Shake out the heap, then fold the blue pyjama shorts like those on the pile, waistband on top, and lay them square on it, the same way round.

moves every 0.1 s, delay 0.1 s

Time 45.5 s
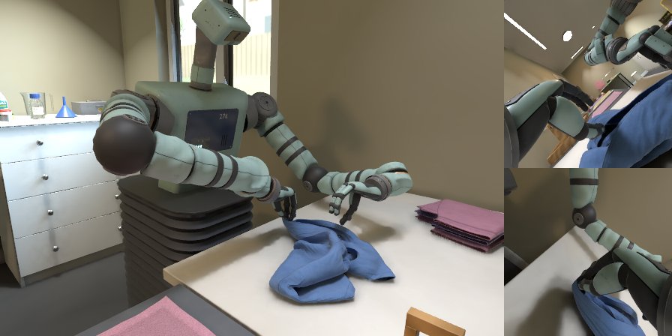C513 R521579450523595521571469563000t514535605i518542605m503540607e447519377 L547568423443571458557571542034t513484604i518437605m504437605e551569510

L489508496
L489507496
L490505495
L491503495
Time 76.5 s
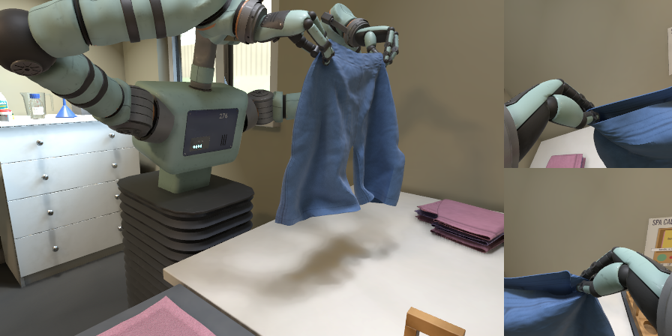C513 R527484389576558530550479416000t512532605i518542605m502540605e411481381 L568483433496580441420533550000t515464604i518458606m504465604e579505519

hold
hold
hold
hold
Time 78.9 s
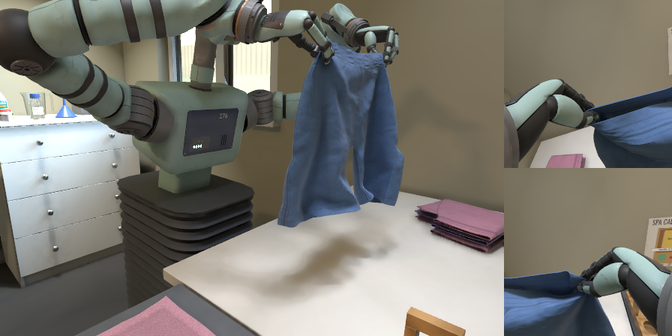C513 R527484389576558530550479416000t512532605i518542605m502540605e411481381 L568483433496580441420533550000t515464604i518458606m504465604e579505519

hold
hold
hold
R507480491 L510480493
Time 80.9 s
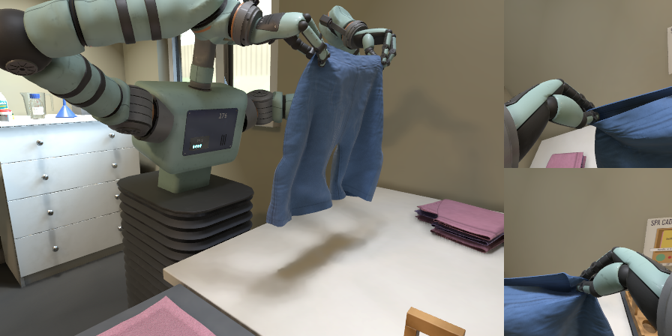C513 R526484389576558530550479416000t512532605i519542605m502540605e409482381 L568483434496580441420533550000t515464604i518458606m504465604e579506521

R498497499 L501497502
hold
hold
hold
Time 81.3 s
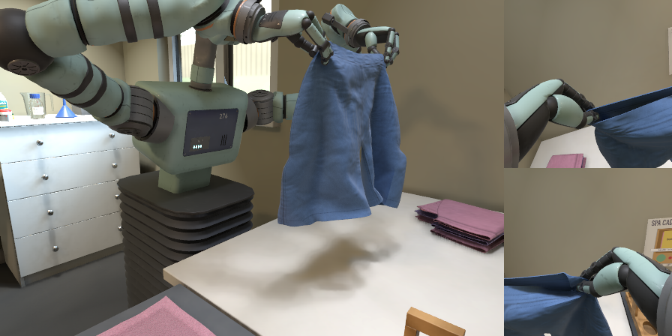C513 R526484388576558530549479416000t512532605i519542605m502540605e410481381 L569483434496580441420533550000t515464604i518458605m504465604e579506520

hold
hold
hold
hold
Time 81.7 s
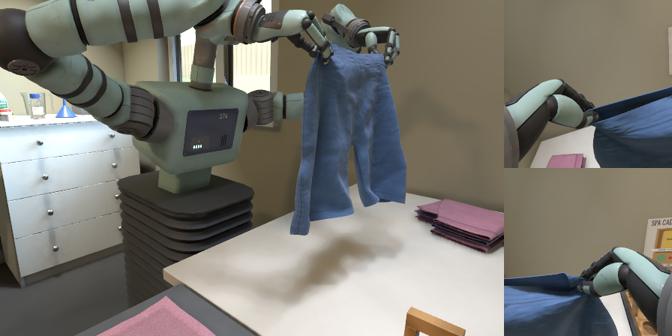C513 R526484388576558530549479416000t512532605i519542605m502540605e410481381 L569483433496580441420533550000t515464604i518458605m504465604e579506520

hold
hold
hold
hold
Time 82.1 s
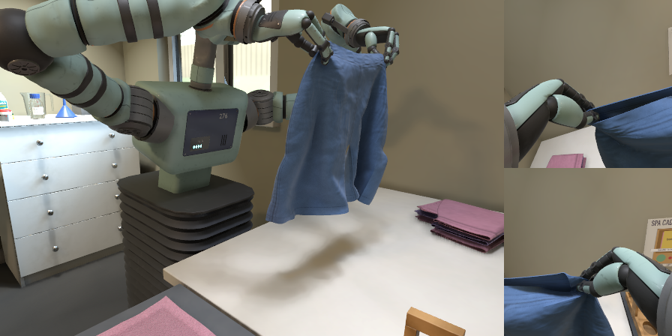C513 R526484388576558530549479416000t512532605i519542605m502540605e410481381 L569483434496580441420533550000t515464604i518458605m504465604e579506520

hold
hold
hold
hold
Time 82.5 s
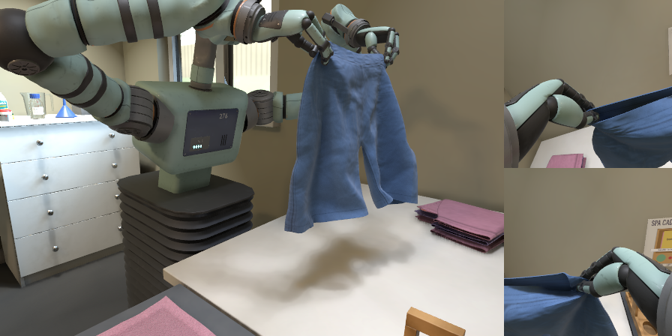C513 R526484388576558530549479416000t512532605i519542605m502540605e410481381 L569483434496580441420533550000t515464604i518458605m504465604e579506520

hold
hold
hold
hold
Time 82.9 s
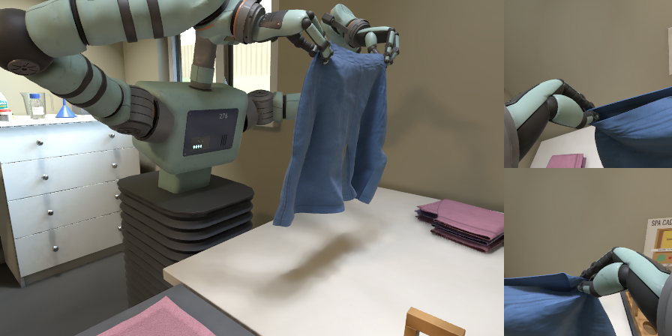C513 R526484388576558530549479416000t512532605i519542605m502540605e410481381 L569483434496580441420533550000t515464604i518458606m504465604e579506520

hold
hold
hold
hold
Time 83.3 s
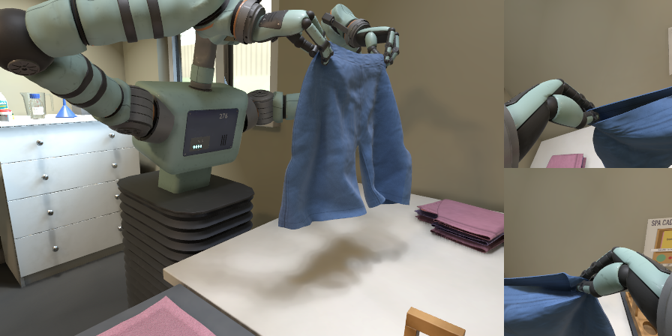C513 R526484388576558530549479416000t512532605i519542605m502540605e410481381 L569483434496580441420533550000t515464604i518458606m504465604e579506520

hold
hold
hold
hold
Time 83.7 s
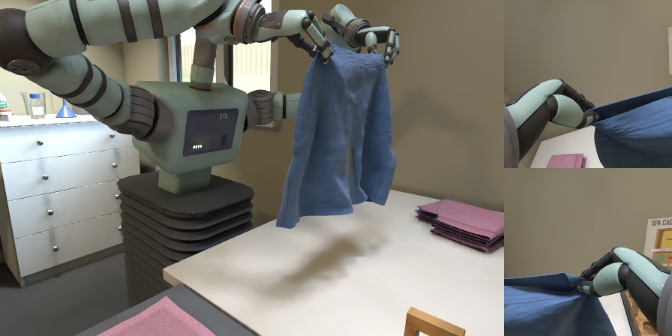C513 R526484388576558530549479416000t512532605i519542605m502540605e410481381 L569483433496580441420533550000t515464604i518458606m504465604e579506520

hold
hold
hold
hold
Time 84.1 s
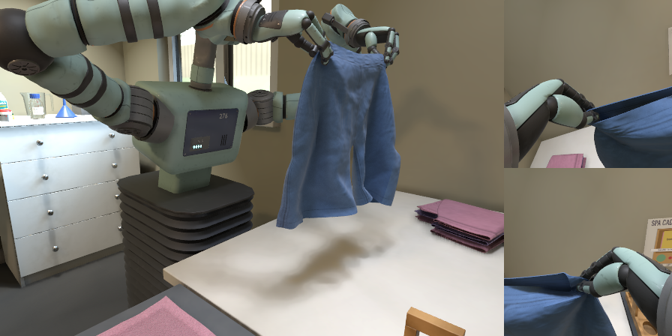C513 R526484388576558530549479416000t512532605i519542605m502540605e410481381 L569483434496580441420533550000t515464604i518458606m504465604e579506520

hold
hold
hold
hold
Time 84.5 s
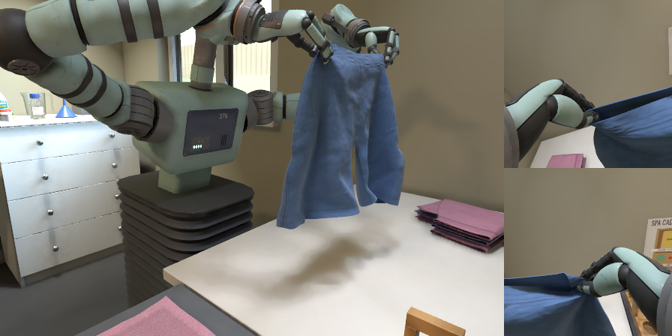C513 R526484388576558530549479416000t512532605i519542605m502540605e410481381 L569483434496580441420533550000t515464604i518458606m504465604e579506520

hold
hold
hold
hold
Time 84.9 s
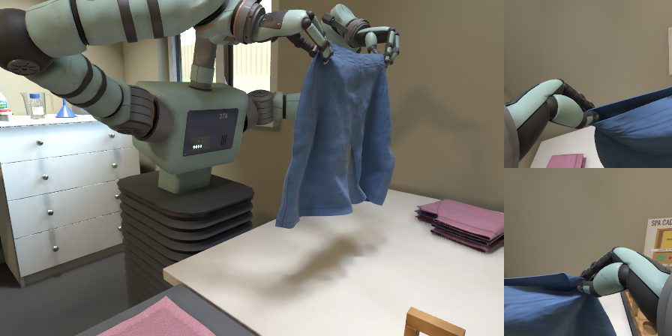C513 R526484388576558530549479416000t512532605i519542605m502540605e410481381 L569483434496580441420533550000t515464604i518458606m504465604e579506520

hold
hold
hold
hold
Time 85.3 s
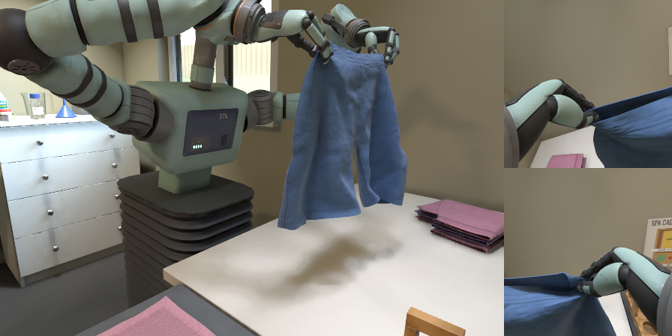C513 R526484388576558530549479416000t512532605i519542605m502540605e410481381 L569483433496580441420533550000t515464604i518458606m504465604e579506520

hold
hold
hold
hold
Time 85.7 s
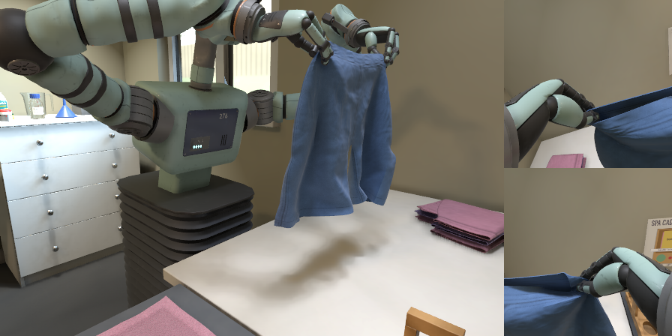C513 R526484388576558530549479416000t512532605i519542605m502540605e410481381 L569483434496580441420533550000t515464604i518458606m504465604e579506520

hold
hold
hold
hold
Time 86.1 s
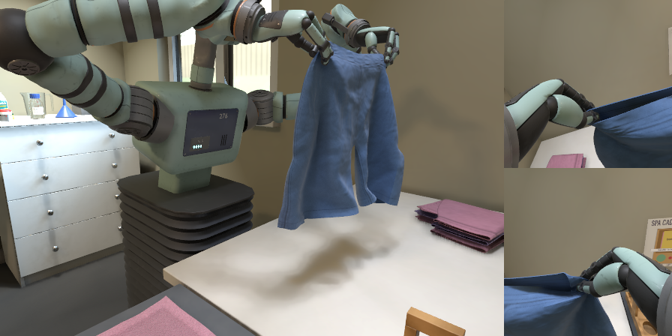C513 R526484388576558530549479416000t512532605i519542605m502540605e410481381 L569483433496580441420533550000t515464604i518458606m504465604e579506520

hold
hold
hold
R498498498 L501498502
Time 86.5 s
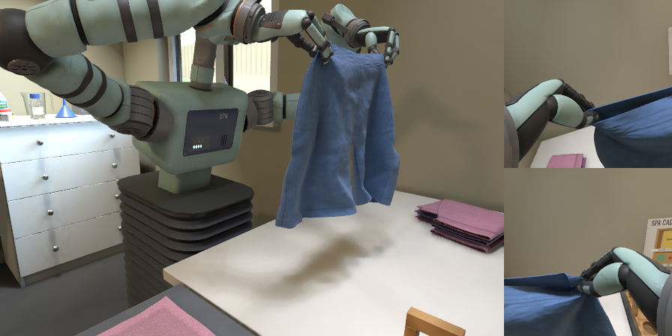C513 R526484388576558530549479416000t512532605i519542605m502540605e410481381 L569483434496580441420533550000t515464604i518458606m504465604e579506520

R503499492500501500500 L507498496499499500500
R509499486499502499500 L513499489498499499500
R513500481498503498500 L516500485498499498500
R514500480 L517500484498498498500
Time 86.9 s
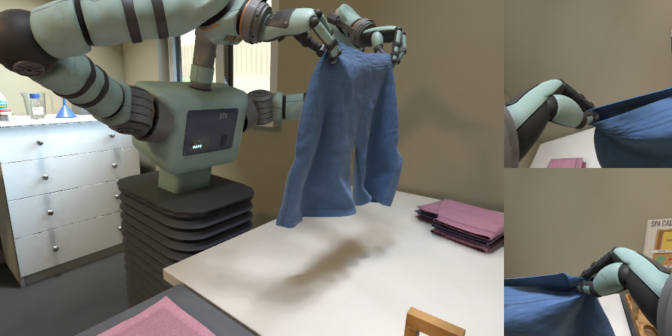C513 R530484384577557528548477415000t512532605i519542605m502540605e412482380 L572483430497579439420535549000t515464604i518458606m504465604e579507518

R513500480499503499500 L517500484498498498500e497512485
R513501480498503498500 L517501484497498497500
R514501480498503498500 L518502484497497497500
R514502479498504498500 L518502483497497497500
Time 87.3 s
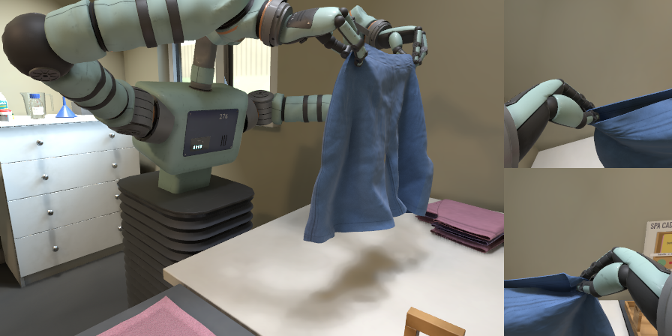C513 R537486376579556524544475414000t512532605i519542605m502540605e419483379 L580484421501578437420539546000t515464604i518458605m504465604e578511511

R515503479498504498500 L519503483497498497500
R515504479498504498500 L519504483497498497500
R515504479498504497500 L519505483496497497500
R515505479498504497500 L519506483496497497500
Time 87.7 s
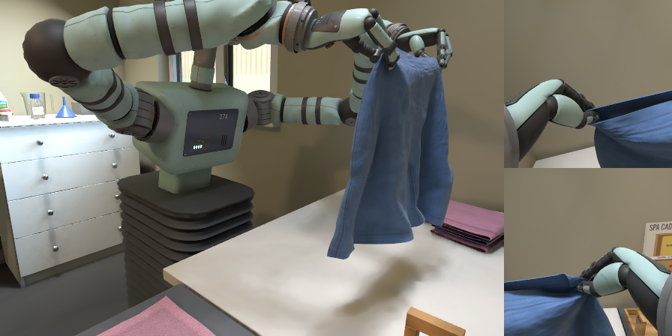C513 R545488367581555519539472413000t512532605i519542605m502540605e426485378 L588486412506575434420543542000t515464604i518458605m504465604e576513506

R515506478498504498500 L519507483497497497500
R515506479498504498500e519506499 L519507484497497497500
R514508479498504497500 L520508484496497497500
R515509479498504497500 L520509484496497496500
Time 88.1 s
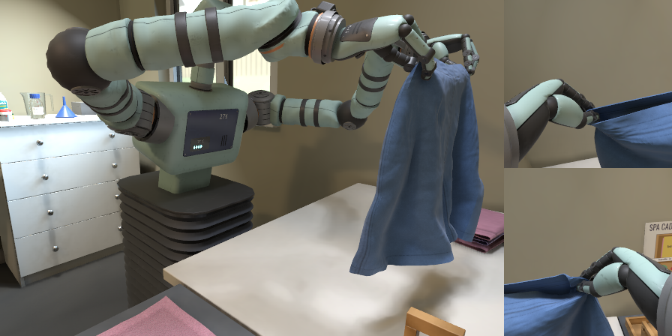C513 R553491358584553513534468412000t512532605i519542605m502540605e434488377 L596490403511572431421548537000t515465604i518458605m504465604e574516502

R517511479498504498500 L521512483497497496500
R517513479498504498500 L522515483497497497500
R517516480498504498500 L522517485497497497500
R515518482498504498500 L519518487497498497500
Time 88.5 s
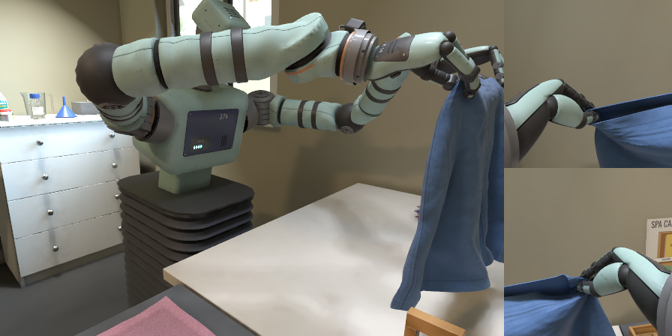C513 R562497349586551508529465411000t512532605i519541605m502540605e443493378 L605497394517568429422553532000t515465604i518458605m504465604e571518497

R510519487498504498500 L514519492497498497500
R504519492498503498500 L508520497497498497500
R496519500497500499500 L500519504498500497500
R488520507497497501500 L493520511500502498500
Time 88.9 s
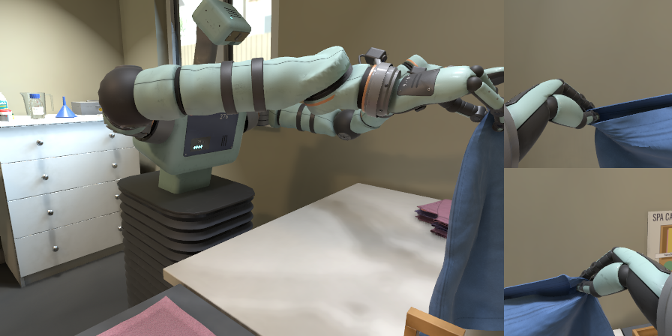C513 R567506344587549504525462411000t512532605i519541605m502540605e450501378 L610506390521564427423558528000t515465604i518458605m504465604e569522495

R482520512498495502500 L487521517501502499500e506519519
R478521516498495502500 L483522522501503499500e507520523
R476523519498495502500 L480522524501503499500e505523525
R475523520498494502500e476531494 L480523524501503499500
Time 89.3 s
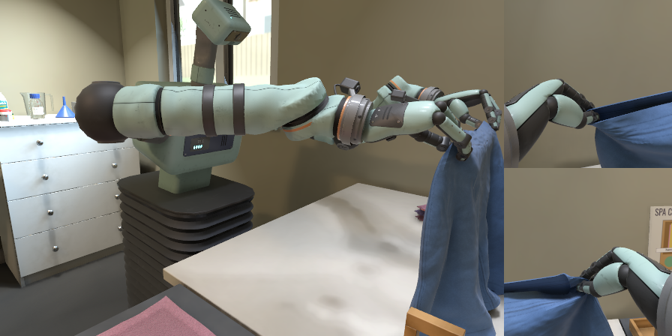C513 R560516351586551508532460414000t512532605i519541605m502540605e442506375 L603515396520565426426559532000t514465604i518458605m504465604e572531502

R476523518496492502500e476536496 L481524523502505498500
R478524516494490502500e478525498 L482525521502506498500
R479525516494489503500e479519499 L483525520502506497500
R479525516493488503500e479519500 L483526521503506496500
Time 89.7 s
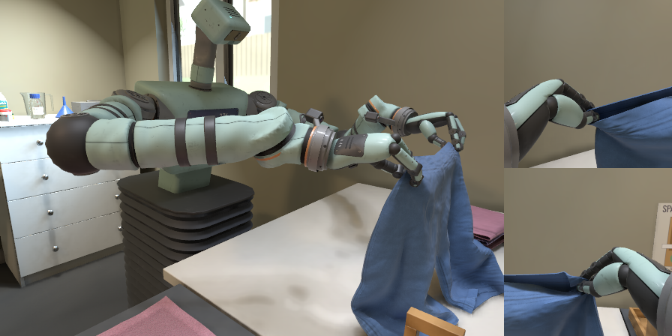C513 R551528359582555515544455422000t512532605i519542605m502540605e432518374 L594527405516566426430561538000t514464604i518458605m504465604e573540514

R479525516492488503500e480517501 L483526521503507497500
R479525516492488503500e481513501 L483526520503507497500
R479526517493487503500e482510501 L483526521503507496500
R479526516493487503500e483506501 L483526521503507496500
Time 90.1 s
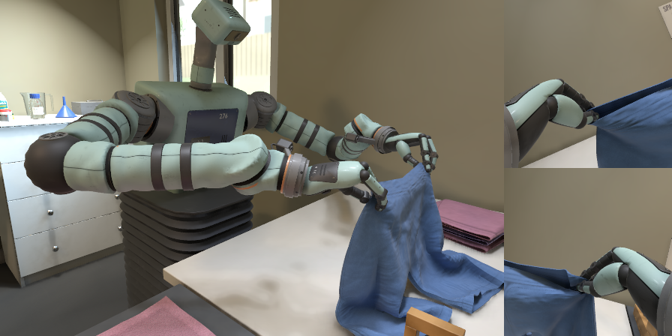C513 R543540367576561523559450437000t512533605i519542605m502540605e423526374 L586539412513568428438562547000t514464604i518458605m504465604e573547524

R479525516492488503500e484500501 L483525520503507496500
R479524516492488504500e486495501 L483525520503507496500
R479523516492488503500e488491500 L483524520502507496500
R480523516492488502500i496478488 L484523520502507496500
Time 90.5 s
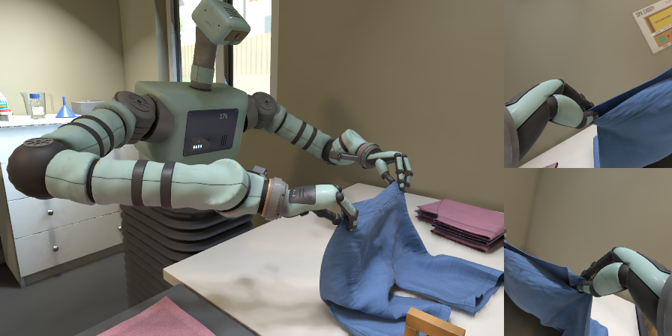C513 R535551375569567528571446455000t513533605i519542606m502540605e416528375 L578550420510570429447564556000t514464604i518458605m504465604e571552535

R480523516491488502500 L485523520503508496500
R480522515491488501500 L485522519503508496500
R480522515491489501500 L485522519503508496500
R480521514491489501500 L486522519503508496500
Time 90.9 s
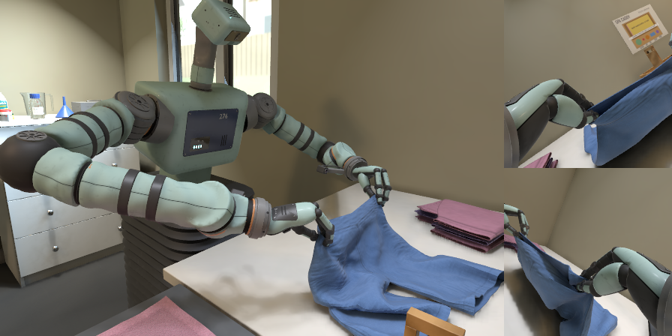C513 R527562382563572531578443475000t513533605i519543606m502540605e412525375 L570561427506572431458565563000t514464604i518458606m504465604e569555544

R481520514492489501500 L486520519503507496500
R481519514492489501500e500489499 L486518518503507496500
R481517514491489501500e501487498 L486517518502507496500
R481514513492490501500 L486515518502507496500
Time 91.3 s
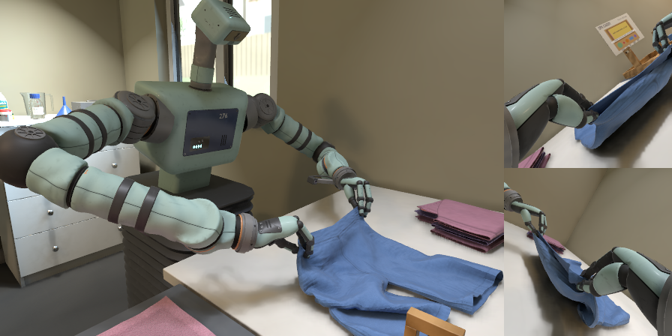C513 R520571389557576531581441495000t513534605i519543606m502540605e410524375 L563570434504574433468565569000t515464604i518457606m504465604e566556552

R482513513493491501500 L486513518503507496500
R482510513493492500500 L486510518503506496500
R482509513494493500500e496495501 L487509518502506496500
R482509513496494500500e495496501 L487508517502506496500
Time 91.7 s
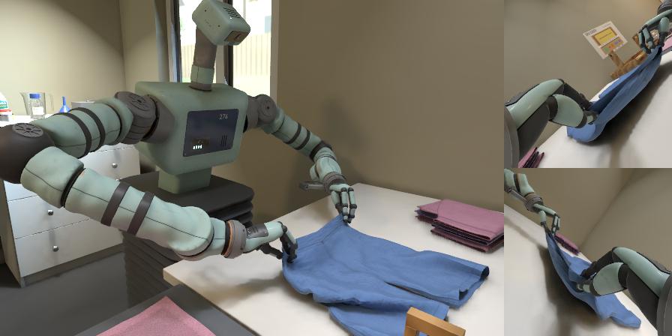C513 R514577395554579530580441511000t513534605i519544606m502540605e408522375 L556576440502576435479564574000t515463604i518457606m504465604e564556558

R482508513496494499500e495498501 L487508517502505496500
R483508512496494499500 L487508517502505496500
R483506511496494499500 L488506516502505497500
R483506511496495500500 L489505515502504497500
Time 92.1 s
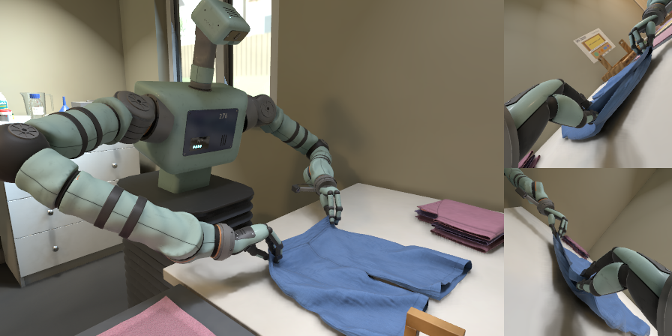C513 R507581402552579531578441521000t513535605i519545606m502540605e406522375 L550580446501577437488563577000t515463604i518457606m504465604e562555563

R484505511496495500500 L489504515502504497500
R485503510496495499500 L489504515502504497500
R485503509497496499500t503529484 L490503514502504497500e502491508
R486502508497496500500 L491502513501504497500e502491507
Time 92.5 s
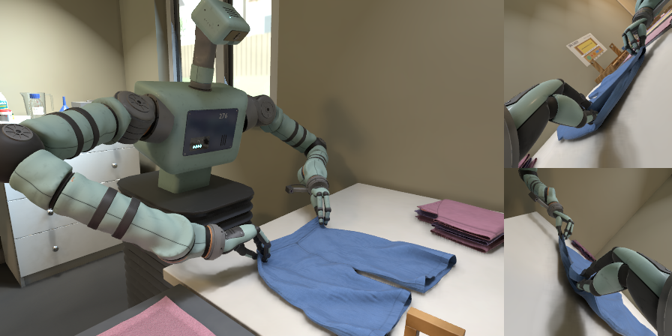C513 R502583407552580530575441530000t514535605i519545606m502540605e403522376 L544583452502579439495561579000t515463604i518456606m504465604e561554567

R491501505 L496501509
R495500501499499500500 L500500505
hold
hold
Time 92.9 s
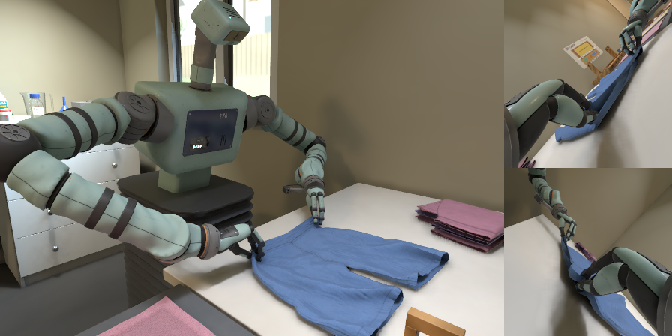C513 R500584409551580530574441533000t514535605i519545607m502540605e401523377 L542584454501579439498561579000t515463604i518456606m504465604e561553569

R497498498
hold
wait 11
Le493507504
Le484517507
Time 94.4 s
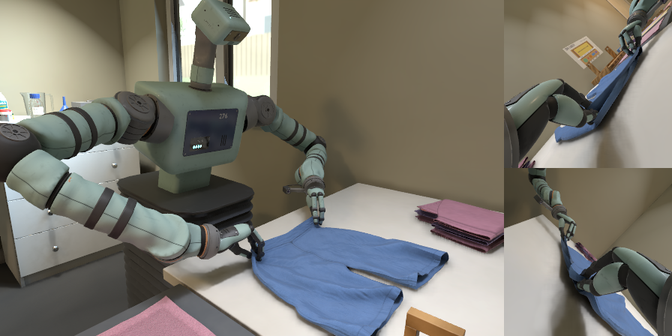C513 R499584409551580530574441533000t514535605i519545607m502540605e401522377 L542584454501579439498561579000t516462603i518455606m504465603e561553569

Le479522507
Le477523505
Le475523504
Le472525502
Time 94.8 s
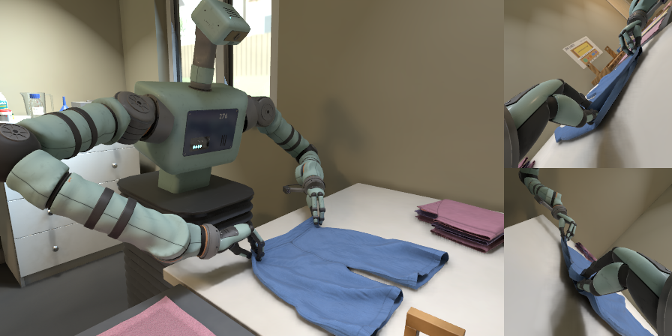C513 R499584409551580530574441533000t514535604i519546607m502540605e401522377 L542583454501579439498561579000t516462603i518455606m504465603e552563572

Le468527499
Lt501476486i497522489m501506496e466526496
Rt502519490i497483492m502496496 Lt499484492i498515494m500499499e478515496
Rt500501498i499499498m501509500 L501498503t498502499i499501498m500487502
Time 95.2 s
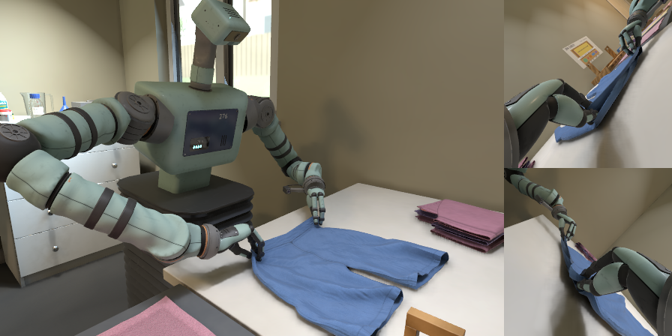C513 R499584409551580530574441533000t514535604i519546607m502540605e401522377 L542584454501579439498561579000t516462603i518455606m504465603e538575571

Rt499487500i499510499m501512500 Lt497515501i500492499m500483502
R498498499t498484500i498512499m501515500 Lt496518502i500488499m500479503
Rt498483501i498509498m501513501 L500498502t496517501i499488498m500485501
Rt499492500i499505499m500507500 Li499493500m500492500
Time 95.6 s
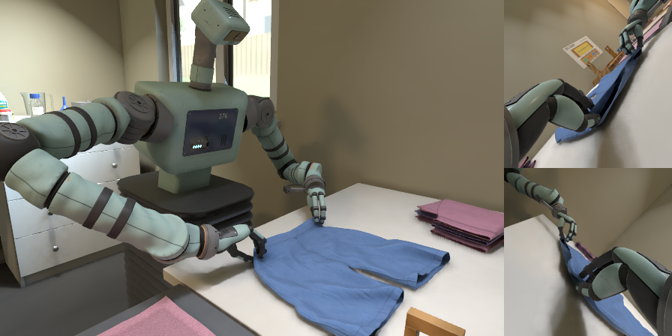C513 R499584408551581530574441533012t513527604i518554606m503551605e401522377 L543583454502579439498561579009t514472604i518449605m504450605e536576571

Rt500498500i500500499 Lt499504500i499498500m500498500
Ri500499500 Lt499501500i500501501
hold
R500498501
L499498500t500499500
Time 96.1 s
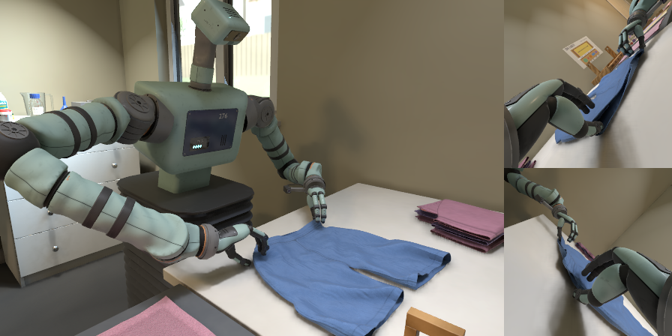C513 R499584408551581530574441533025t513521604i517558605m503558605e401522377 L543583454501579439498561579025t512480605i518443606m504443605e536576571

R500498501
R500497501 Lt500499500
L499498501t500499500
R497498500 L497498503501501500500
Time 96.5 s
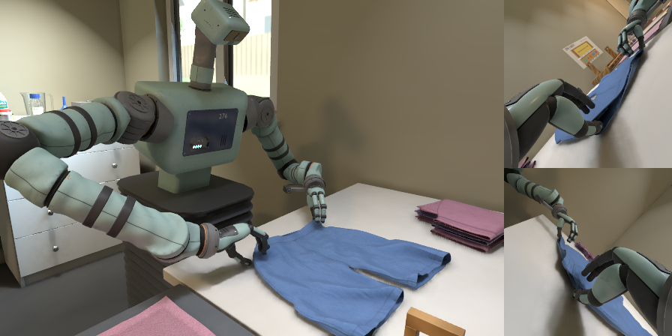C513 R499584408551581530574441533025t513520604i517558605m503558605e401521377 L542583454501579439498561579023t512479605i518443606m504443605e536576571

R494499499 L495498505501502500500
R493499499 L494498506500502500500
R493498499 L494498506500502500500
R493498498 L494499507501502500500
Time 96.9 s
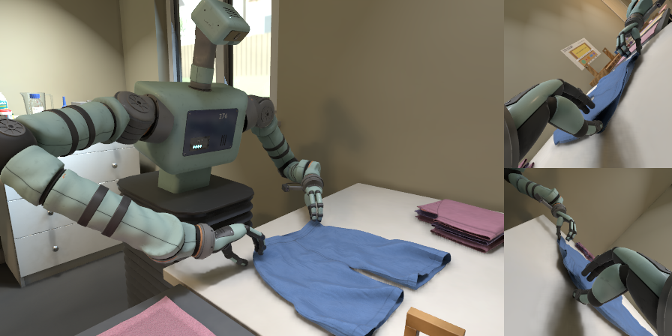C513 R497584407551581530574441533025t513520604i517558605m503558605e400521377 L540583456500580440500560580023t512479604i518443606m504443605e537575572

R493499497 L494499507501502500500
R493499497 L494498507501503500500
R493498498 L494498506501503500500
R494498498 L495498505500503500500
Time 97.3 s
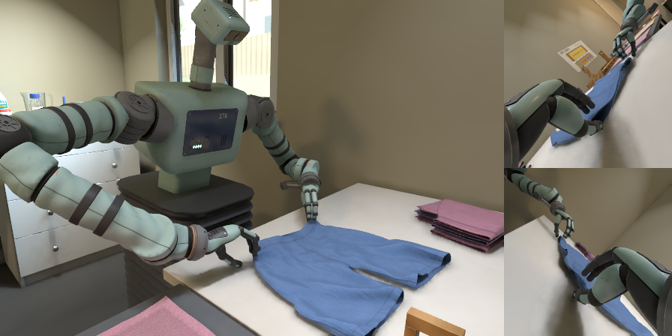C513 R494584406551581530574441533025t513520604i517558605m503558605e398519378 L538583459498581441503559581023t512479604i518443606m504443605e538572575

R495498497 L496498505500503500500
R495498497 L497498504501503500500
R496497498 L499497503502504500500
R497494499498499502500 L501494503503506499500
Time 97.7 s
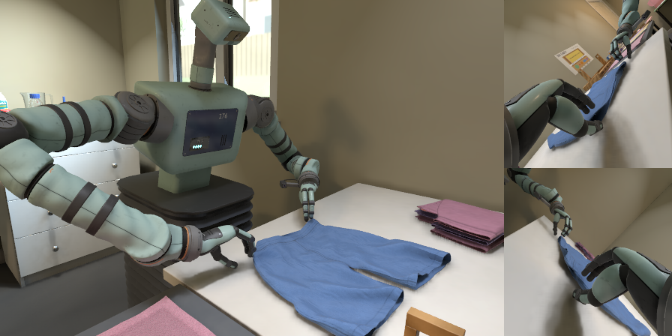C513 R492583404551581530574441533025t513520604i517558605m503558605e396517378 L536582460495582442507558581023t512479604i518443606m504443605e540569577

R498490499496499503500 L503491503505508499500
R499484498495499504500 L507486505506510499500e537465495
R500479498495498504500e505475500 L510481506507510498500e538456495
R501477498495498504500e506472500 L511478507507510498500e536450495
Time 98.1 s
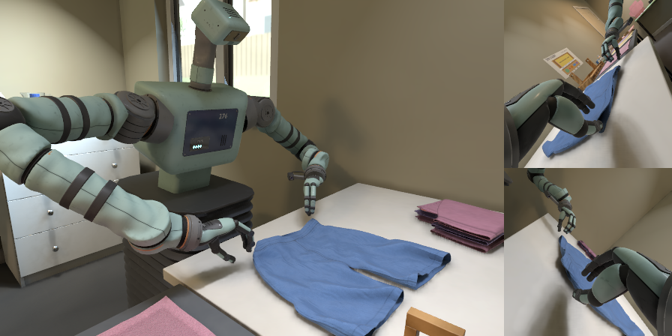C513 R491578403546585526576447538025t513520604i517558605m503558605e395512378 L538578462489586450519551584023t512479604i518443606m504443605e553558576

R502476498495499505500e506472501 L511476508506509499500e519471496
R504476498496499506500e508473501 L511476506506504499500e519461496
R506476498496499507500e512471501 L511477505507499499500
R508477497496500507500e518468502 L512478504507496499500
